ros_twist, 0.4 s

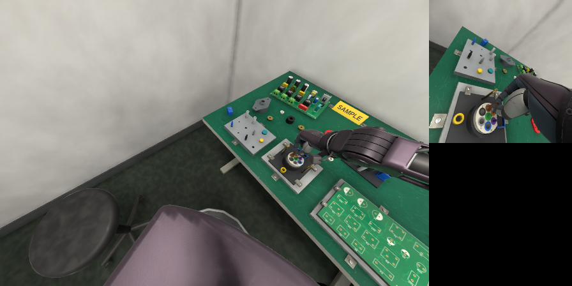R 457 -83 839, 1 0 -100, 80 60 0, 0, tips 14 30 104, 14 45 106, 6 37 57, -9 35 51, -18 34 46. Base. Camera 111 33 1255, 47 28 -84, 51 -86 0

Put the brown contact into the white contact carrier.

twist: {linear: {x: 0.000, y: 0.001, z: -0.023}, angular: {x: 0.00, y: 0.00, z: 0.00}}
gripper: {position: 0.000}
thumb: {thumb_x: 0.000, thumb_y: 0.000, thumb_z: 0.000}
index: {index_x: 0.000, index_y: 0.000, index_z: 0.000}
middle: {middle_x: 0.000, middle_y: 0.000, middle_z: 0.000}
ring: {ring_x: 0.000, ring_y: 0.000, ring_z: 0.000}
little: {little_x: 0.000, little_y: 0.000, little_z: 0.000}
cmd_vel: {linear: {x: 0.000, y: 0.000}, angular: {z: 0.000}}
